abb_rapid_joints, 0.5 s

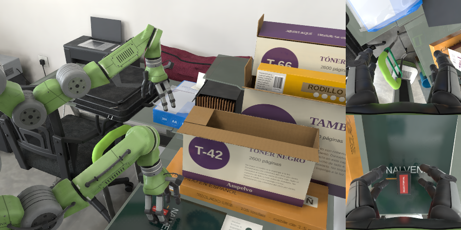R joints -13 -23 81 56 118 132 -84, 512 -158 798, 20 -20 -96, -71 -71 0, 71, tips 18 -43 147, 18 44 146, -18 43 146, -18 -44 146. L joints 8 33 68 15 124 147 -139, 635 262 938, 7 -4 -100, 29 -96 5, 126, tips 18 74 147, 18 -74 147, -18 -74 147, -18 74 147. Torso joints 578. Camera 274 -805 1562, 31 79 -52, 93 -37 0
T_ROB_R: MoveAbsJ [-13.2,-22.8,80.9,55.7,117.6,131.7,-84.5], vmax, fine, tool0;
T_ROB_R: g_MoveTo 71.2;
T_ROB_R: Set_thumb [18.3,-43.5,146.6];
T_ROB_R: Set_index [18.4,43.7,146.5];
T_ROB_R: Set_middle [-18.4,43.5,146.3];
T_ROB_R: Set_ring [-18.4,-44.1,146.0];
T_ROB_L: MoveAbsJ [7.8,33.0,67.9,14.9,123.7,146.7,-139.1], vmax, fine, tool0;
T_ROB_L: g_MoveTo 126.1;
T_ROB_L: Set_thumb [18.4,74.0,146.6];
T_ROB_L: Set_index [18.4,-74.1,146.5];
T_ROB_L: Set_middle [-18.4,-74.1,146.5];
T_ROB_L: Set_ring [-18.4,74.1,146.5];
Set_torso [577.7];

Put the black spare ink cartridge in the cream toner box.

T_ROB_R: MoveAbsJ [-13.2,-22.5,80.6,55.6,117.7,131.6,-84.4], vmax, fine, tool0;
T_ROB_R: g_MoveTo 48.4;
T_ROB_R: Set_thumb [18.3,-20.5,151.6];
T_ROB_R: Set_index [18.4,35.7,151.5];
T_ROB_R: Set_middle [-18.4,35.5,151.3];
T_ROB_R: Set_ring [-18.4,-34.1,152.0];
